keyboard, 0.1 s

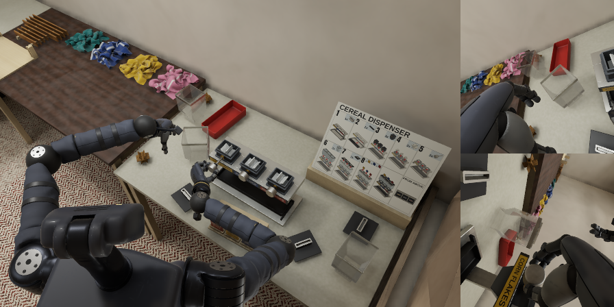R -130 1145 838, 57 37 74, -79 0 61, 27, tips 16 25 124, 24 67 125, 7 68 125, -10 43 56, -22 42 51. L -284 1029 887, 0 100 0, -16 0 -99, 77, tips 15 -1 124, 24 -92 126, 6 -93 126, -10 -40 66, -22 -39 59. Base. Camera 1337, -4 78 62, 100 5 0

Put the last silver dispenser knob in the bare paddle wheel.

R> d2 r1 w2 x15
